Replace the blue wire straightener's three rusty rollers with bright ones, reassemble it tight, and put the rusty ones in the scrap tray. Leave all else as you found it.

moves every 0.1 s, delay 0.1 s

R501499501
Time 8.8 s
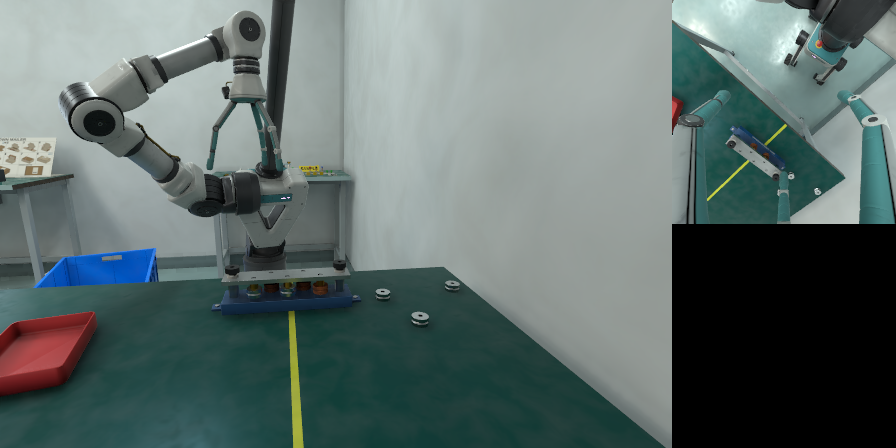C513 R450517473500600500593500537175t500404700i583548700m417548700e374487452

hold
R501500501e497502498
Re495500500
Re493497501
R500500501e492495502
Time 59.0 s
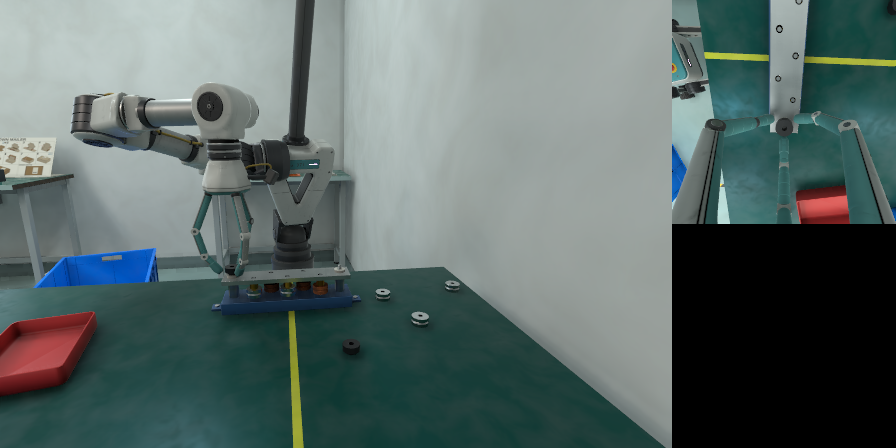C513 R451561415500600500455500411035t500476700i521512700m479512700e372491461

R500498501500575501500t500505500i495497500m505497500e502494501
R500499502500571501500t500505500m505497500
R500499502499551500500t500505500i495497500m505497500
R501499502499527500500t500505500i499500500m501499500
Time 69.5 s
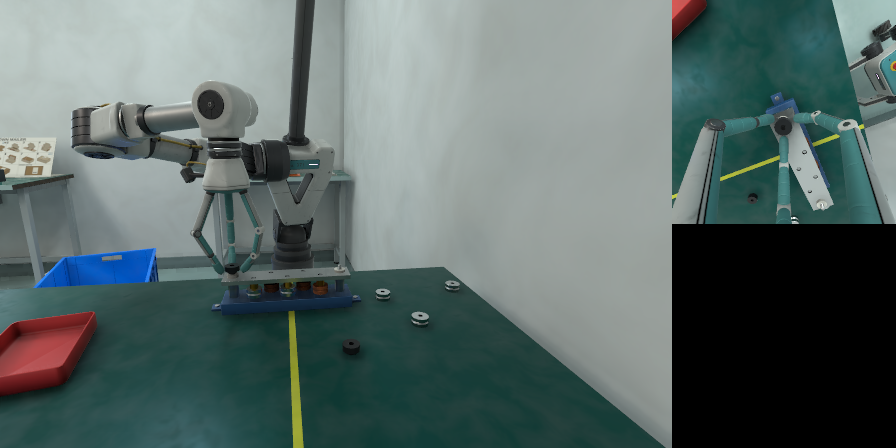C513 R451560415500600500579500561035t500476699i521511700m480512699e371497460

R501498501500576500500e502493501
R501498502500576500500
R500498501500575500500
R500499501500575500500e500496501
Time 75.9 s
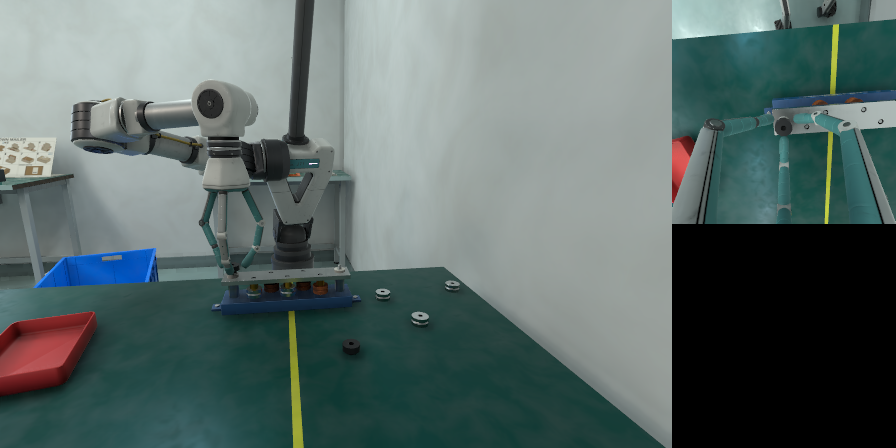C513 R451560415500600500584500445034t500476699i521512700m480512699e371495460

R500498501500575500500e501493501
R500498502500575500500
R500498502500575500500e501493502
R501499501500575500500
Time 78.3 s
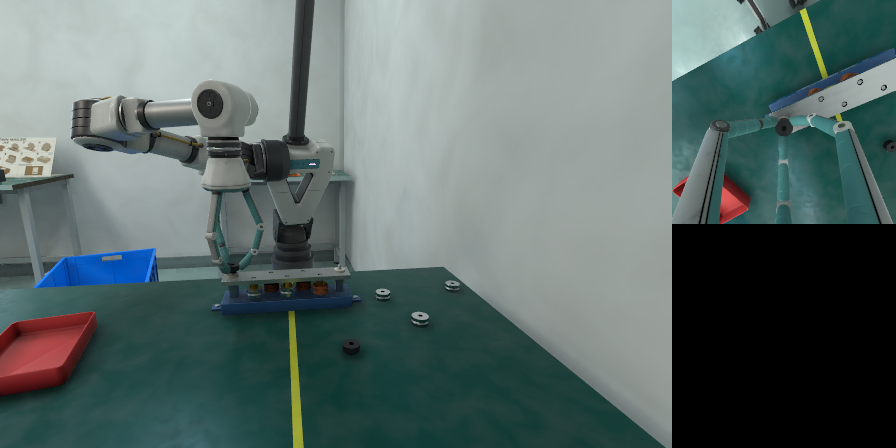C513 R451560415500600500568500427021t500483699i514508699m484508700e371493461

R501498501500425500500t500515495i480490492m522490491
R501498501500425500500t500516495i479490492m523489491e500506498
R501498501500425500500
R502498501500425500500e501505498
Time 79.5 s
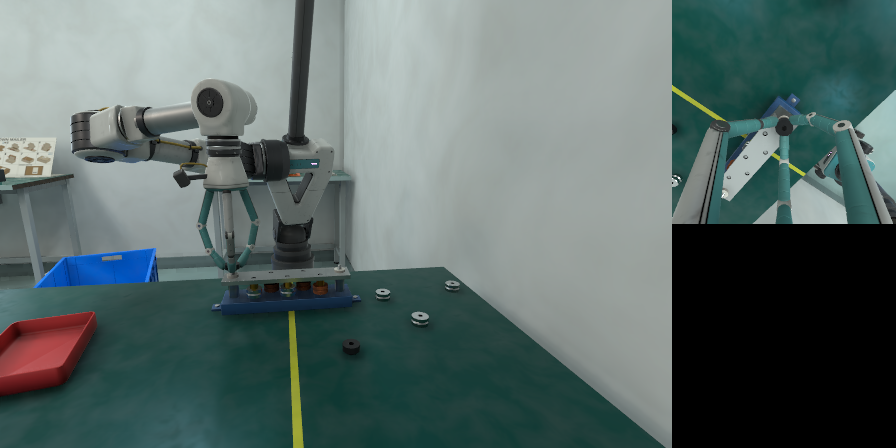C513 R451559415500600500462500592020t500484699i515507699m485509699e371500459

R501497502500429500500
R501497502500450500500
R501498502500474500500i477492492m521487491
hold
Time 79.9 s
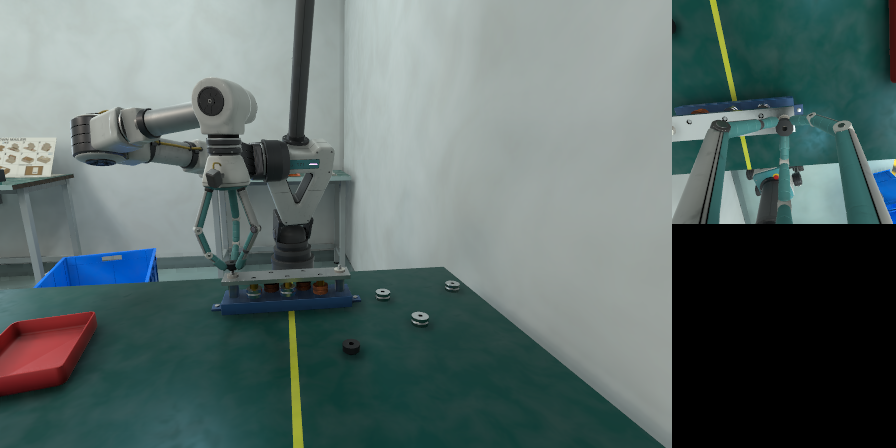C513 R451559415500600500409500542020t500484699i515507699m485509699e372501458

Rt500509497i483495495m515491494
Ri484495495m516491494
Rm517491493
R501495501500501500500
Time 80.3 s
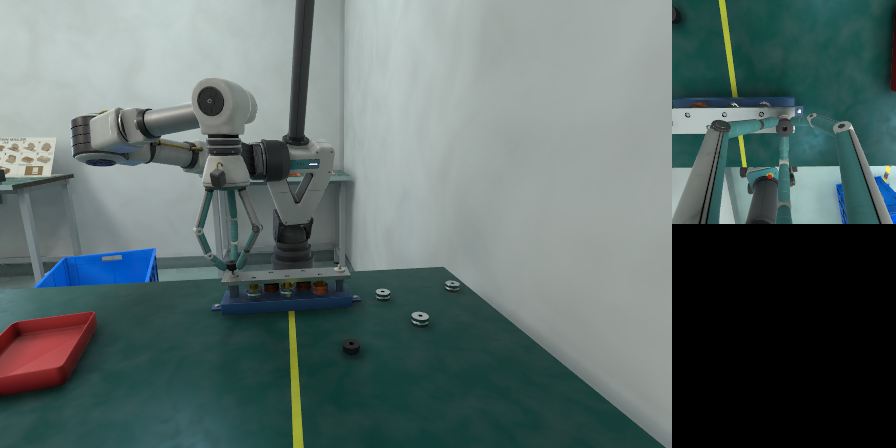C513 R451559415500600500408500539021t500484699i514509699m484509699e372501458

R501490500500504500500
R503488490500510500500
R505491475500519500500e515493492
R508497458500526500500
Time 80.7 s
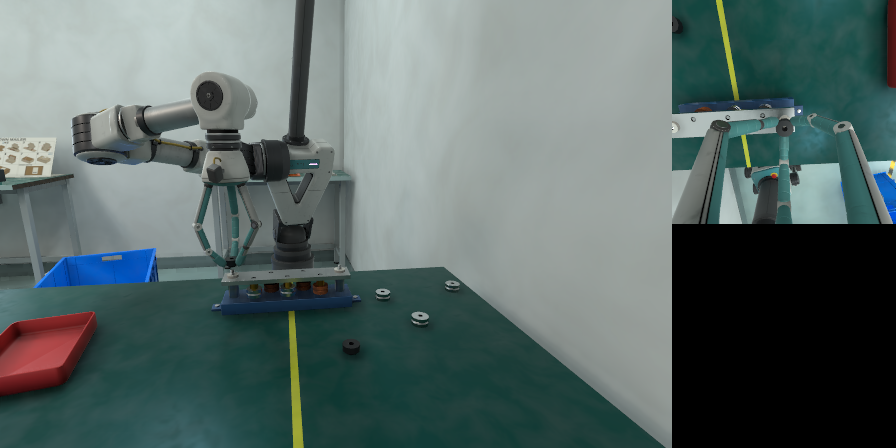C513 R452556413500600500411500545021t500484699i514509699m484509699e372501458

R510502445500530500500
R512506439499531501500
R513510437499532501500t500510497i482492493m520490492e544501479
R512516439499532501500t500512496i480491492m522489491e546504480
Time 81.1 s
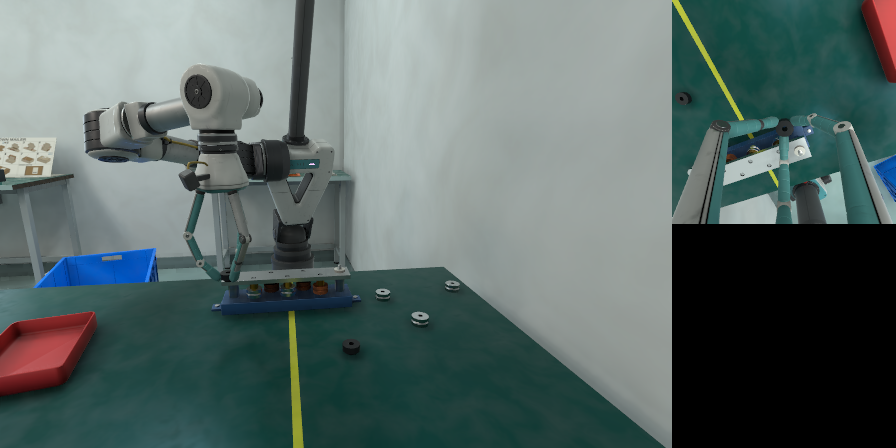C513 R455557394500600501432499573021t500484699i514509699m484509699e383499452

R511523442499532500500t500514496i478490491m524488490e547507481
R509532452498531500500
R507540465498531500500t500513496m523488491
R504540480498526500500
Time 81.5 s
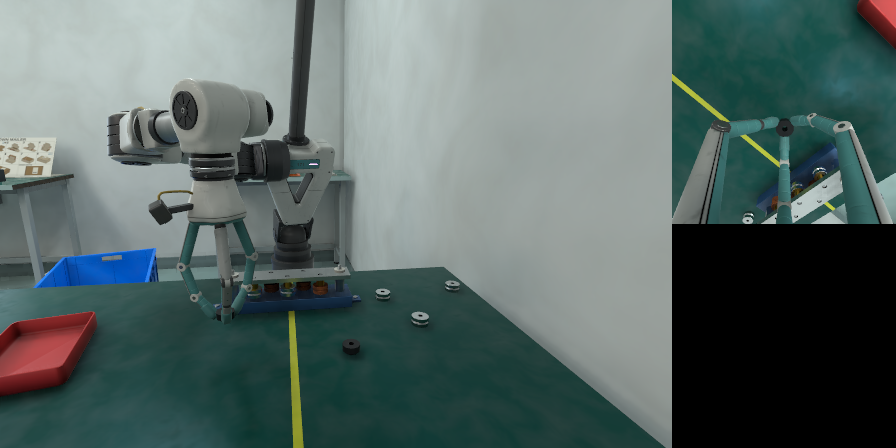C513 R458564376500600501460499592020t500485699i514508699m485510699e398501446

R502534491499517500500t500510497i480492493m520489492
R501523498499508500500t500505499i490496497m510495497
R500511501t500501500i500499500m501500500
Rt500499500i501500500m499501500
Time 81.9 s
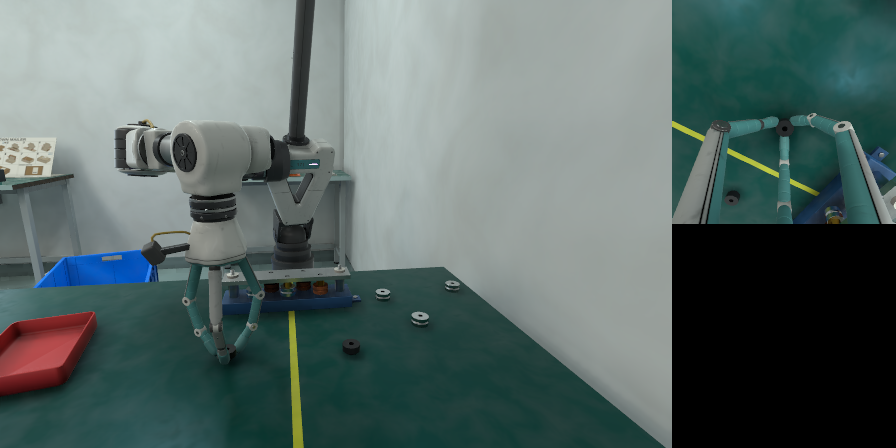C513 R459578371500600501483500599022t500484699i515508700m484510699e402506444

Rt500499500i501501500m499501500
Rt500498500i501501500m499501500
Rt500498500i502501500m498501500
Rt500497500i503502500m497501500
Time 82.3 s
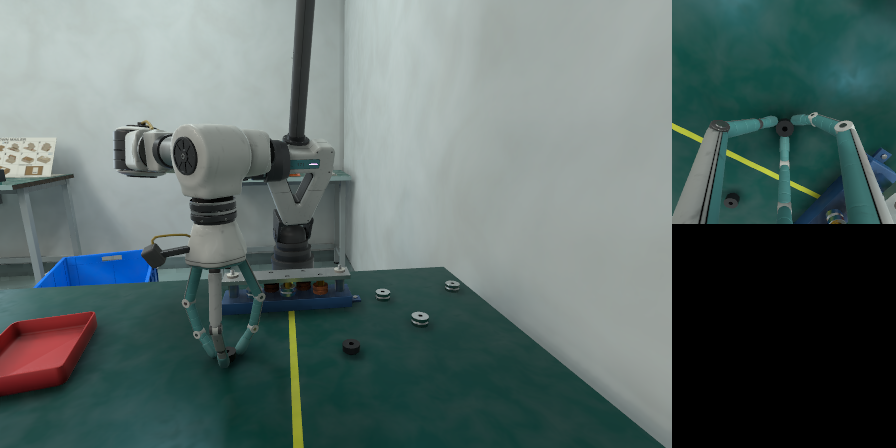C513 R459578371500600500483500599026t500482699i517509700m482511700e401507444

Rt500497500m498500500
Rt500497500
Ri501501500
hold
Rt500499501
hold
Rt500499500
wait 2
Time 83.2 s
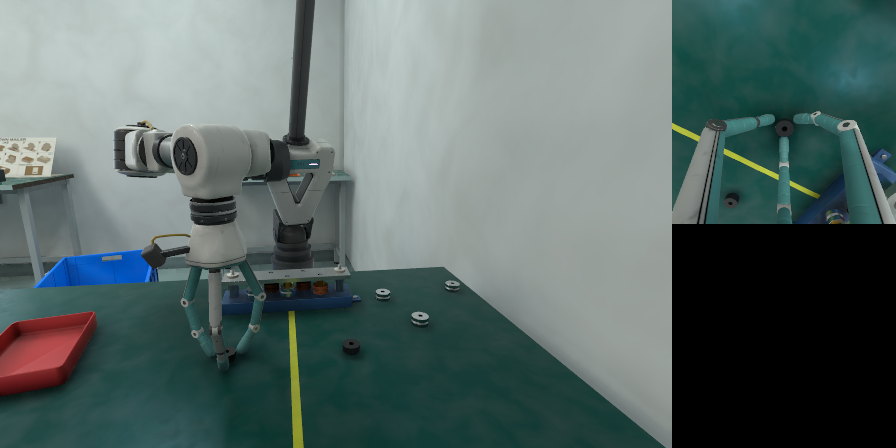C513 R459578371500600500483500599034t500477700i520512700m480512700e401507444

R501489501t500498500i502501500m498501500
R501478502t500492500i507504500m493504500
R502463504t500487500i511506500m489507500e506484501
R502453507500501500500t500484500i514508500m486508500e506479502
R504449514t500486500i513507500m487507500
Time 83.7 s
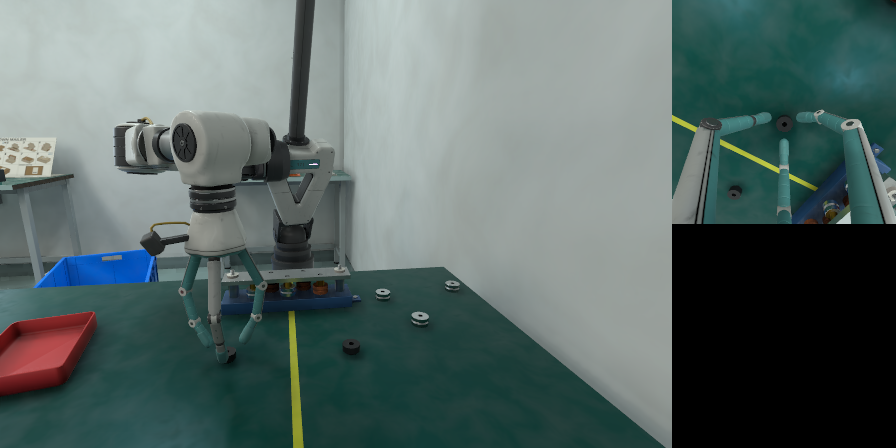C513 R459574371500600500483500599044t500471700i525514700m475514700e402504444

R508451523t500492500
R512461534
R515472544500501500500
R517485551e483492507
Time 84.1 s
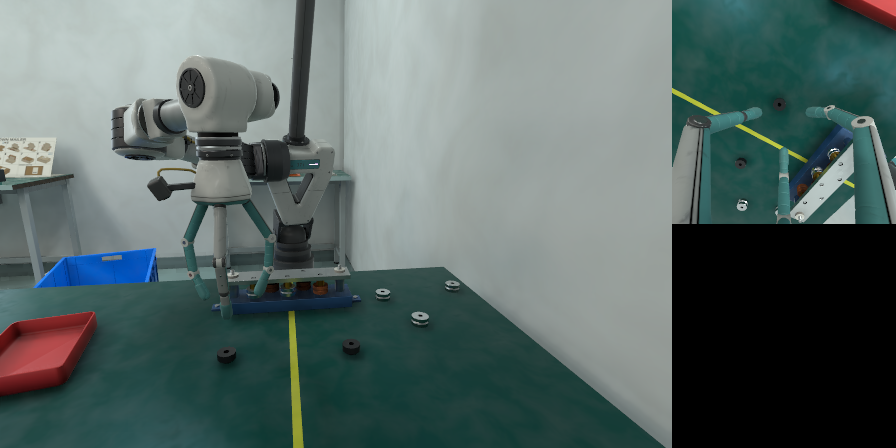C513 R462556377500600500484500599077t500455700i539522700m461522700e400497446

R518493554
R519497556
R519498557
R519499557501501500500e491498504
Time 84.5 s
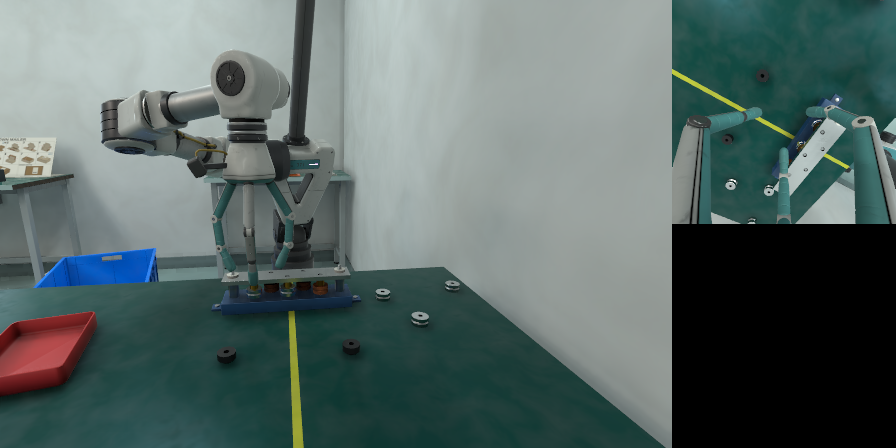C513 R468553395500600499485501599078t500455700i539522700m461522700e393494449

R518499555e493496504
R516503548e495497503
R513509539
R510521527501501500500
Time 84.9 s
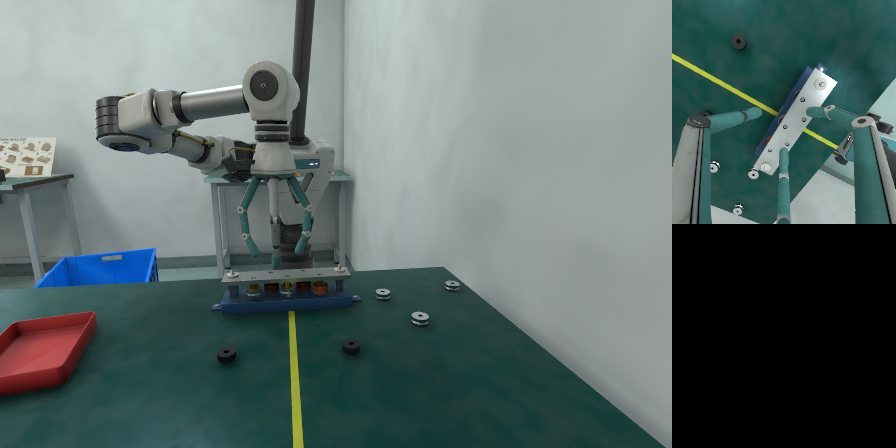C513 R474553413500600499486501599078t500455700i539522700m461522700e390493451

R506530518
R503530510
R501524505500500500500
R501513502
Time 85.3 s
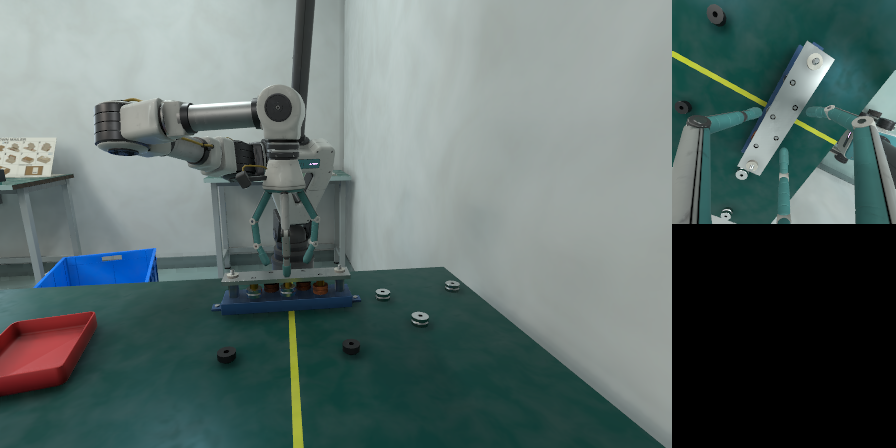C513 R476562421500600500487500599078t500455700i539522700m461522700e389496450

hold
hold
Rt500503500i497499500m503499500
R500499501t500505500i495498500m505498500
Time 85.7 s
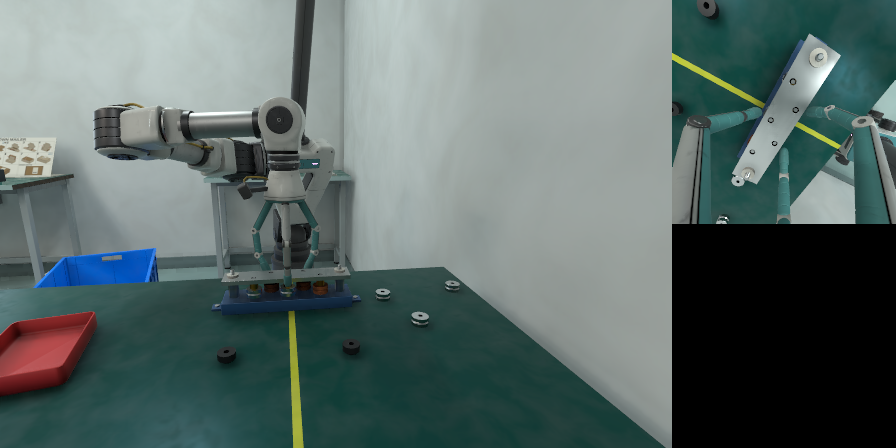C513 R477566421500600500487500599077t500455700i539522700m461522700e389498450

Rt500505500
Rt500505500i495497500m504497500
Rt500505500i495497500m504497500
Rt500499500i495497500m505497500
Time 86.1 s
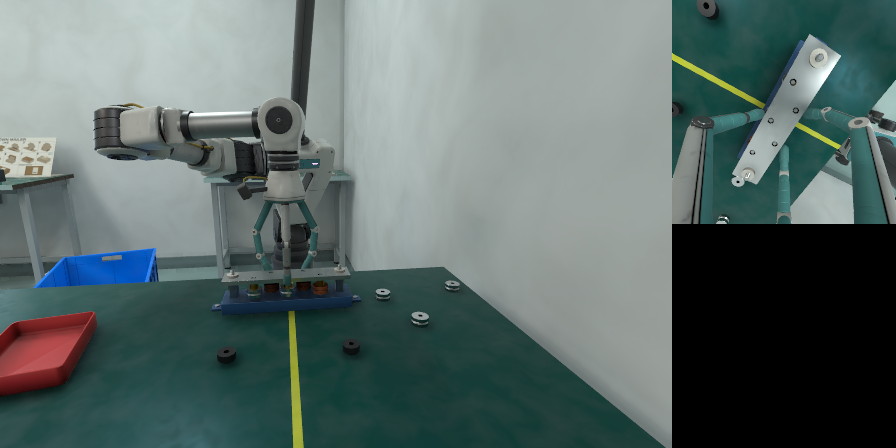C513 R477566421500600500487500599066t500461700i533520700m466520700e389498450

Rt500499500i500499500m505497500
Rm505497500
Rt500502499i498498499m501498499
Rt500507499i491494498m505496498
Rt500511498i486492497m510492497
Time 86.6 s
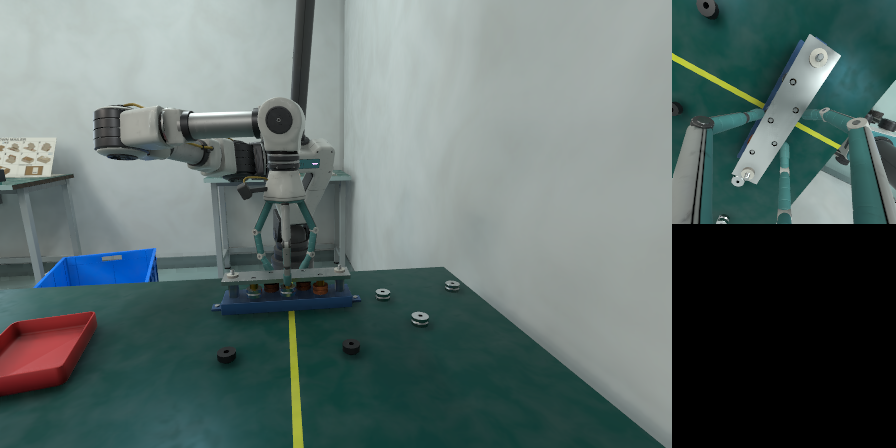C513 R477566421500600500487500599062t500459700i532519700m470518700e389498450

Rt500513498i487491497m513491497
Rt500513498i493491498m510491498
Rt500514498i496490498m507490498
Rt500513498m505489498
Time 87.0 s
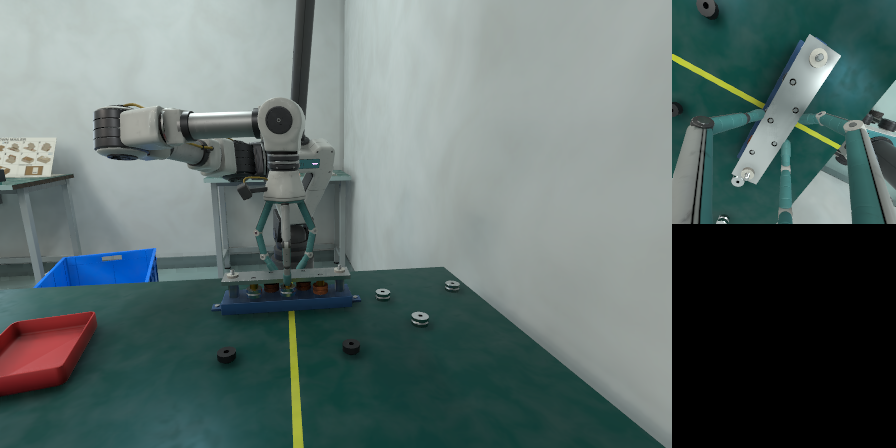C513 R477566421500600500487500599051t500461699i524517699m477517699e389498450

Ri496489498m504489498
hold
Ri497489498m503488498
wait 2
R501497501i498489499m502488499
R501495502
R501493503
R500491503
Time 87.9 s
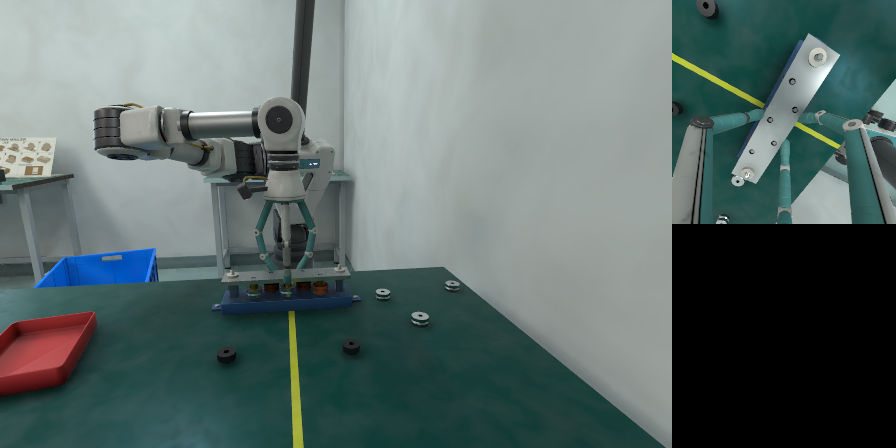C513 R477565421500600500487500599052t500460699i524516699m476516699e389498450

R500489503
R500485502e502493501
R501479502e502489502
R502476496e504490501
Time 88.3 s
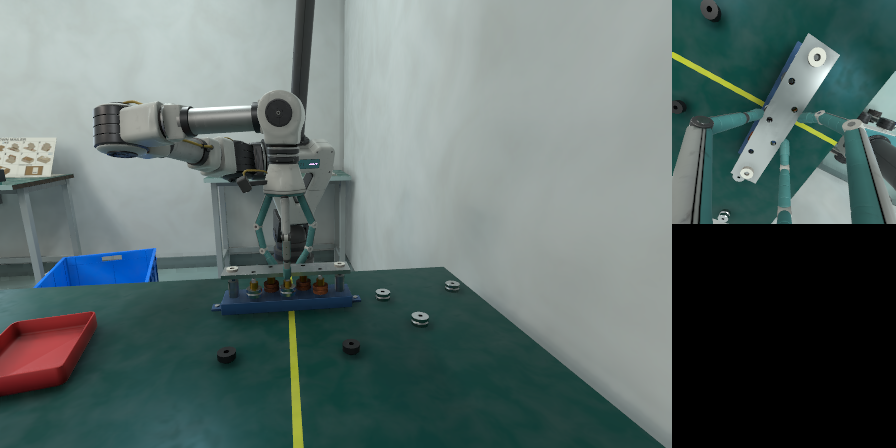C513 R476563422500600500487500599052t500459699i524515699m476515699e389496450

R503481486
R505489472
R506497459
R507500451e525505490
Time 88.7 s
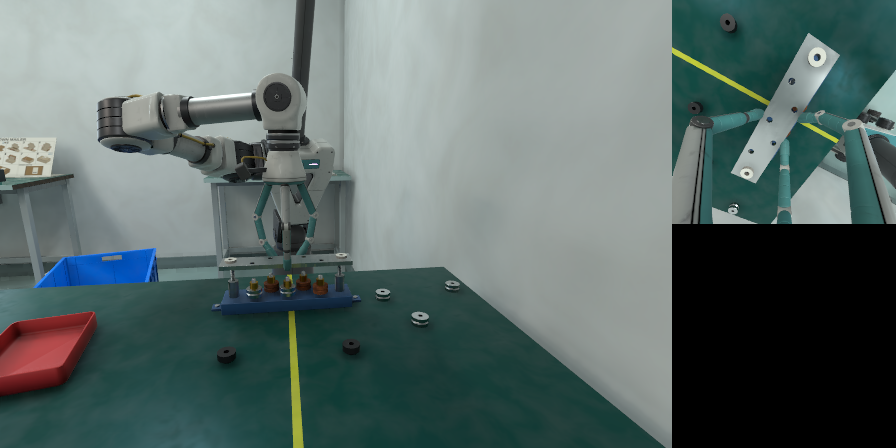C513 R477557415500600500487500599052t500459699i524515699m476515699e392494450

R508502447e528505490
R508505447499501500500e531505490
R508508447e534509489
R507513449e536511489
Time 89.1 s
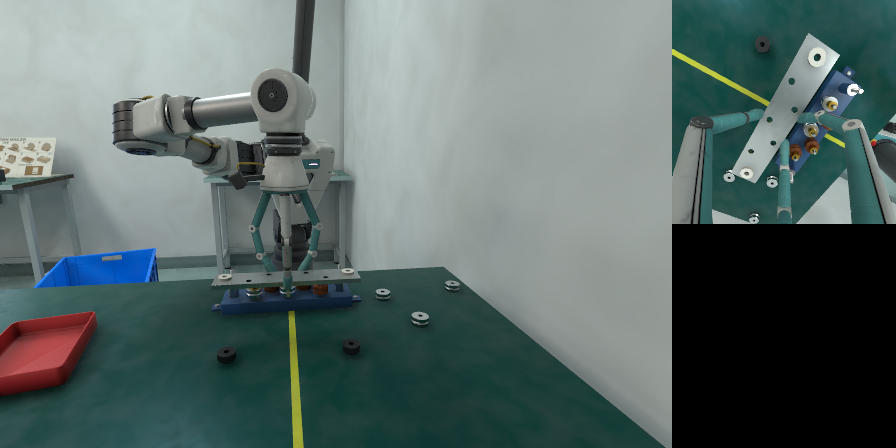C513 R480558397500600501487499599052t500459699i524515699m476515699e401495446

R507519452e536515490
R506526459e533517491
R505534471e525521492
R503534482e516520494
